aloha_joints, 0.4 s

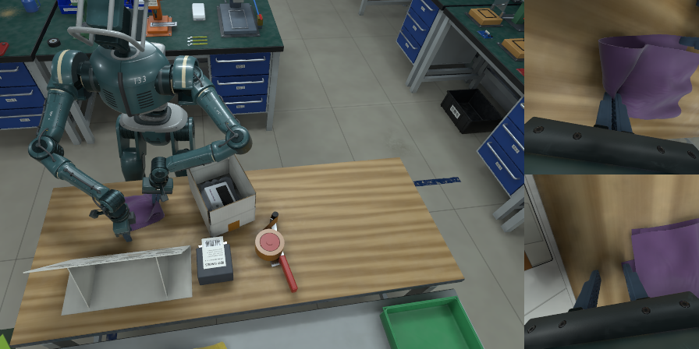R joints 72 6 -91 66 72 -78 -43, 513 11 15, 6 0 -100, -96 -27 -6, 37. L joints 75 41 -103 117 -111 60 92, 364 86 26, 5 -26 -97, 20 -94 26, 3. Torso joints 404. Base. Camera 1103 461 1167, -61 4 -79, -1 100 5
[1.309, 0.723, -1.804, 2.046, -1.945, 1.046, 1.602, 0.03, 1.249, 0.098, -1.592, 1.147, 1.248, -1.364, -0.758, 0.34, 0.404, 0.000, 0.000, 0.000]

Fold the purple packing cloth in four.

[1.307, 0.721, -1.805, 2.043, -1.946, 1.045, 1.601, 0.00, 1.258, 0.129, -1.612, 1.163, 1.265, -1.344, -0.767, 0.34, 0.405, 0.000, 0.000, 0.000]
